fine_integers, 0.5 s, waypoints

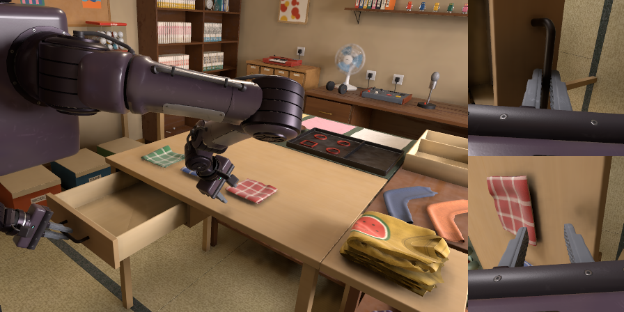R 521 -186 834, 64 0 -76, -76 1 -64, 45. L 186 145 703, 79 -17 -59, -60 0 -80, 10. Base. Camera -197 -714 1332, 75 54 -39, 60 -80 6
52090,-18618,83430,-18089,18225,-6653,4543,18636,14513,70304,-16270,17781,-10019,986,0,0,0

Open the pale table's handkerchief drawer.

52073,-18623,83436,-18085,18224,-6653,4543,17269,14480,70475,-16401,17949,-9890,38,-3,1,3
